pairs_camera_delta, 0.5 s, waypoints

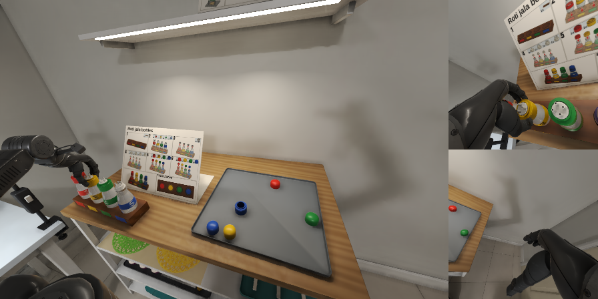R 382 12 135, 7 87 49, 63 -42 65, 96, tips 15 -12 123, 21 106 124, 4 106 125, -13 107 122, -28 104 102. L -522 114 629, 6 87 48, 16 47 -87, 37, tips 14 -20 124, 23 -72 125, 6 -72 125, -10 -43 56, -22 -42 51. Base. Camera 512, -7 -87 -49

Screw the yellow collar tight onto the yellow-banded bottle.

R: position x=+0 y=+0 z=+2 rotation rx=-0.4 ry=-0.1 rz=+0.1 | L: position x=+0 y=+0 z=+1 rotation rx=-3.8 ry=-52.8 rz=-29.6 grip=-15 thumb thumb_x=+3 thumb_y=-33 thumb_z=-10 index index_x=-2 index_y=+17 index_z=-5 middle middle_x=+0 middle_y=+15 middle_z=-5 ring ring_x=+0 ring_y=+0 ring_z=+0 little little_x=+1 little_y=+0 little_z=+0 | base forward=+0 left=+0 turn_left=+0.0
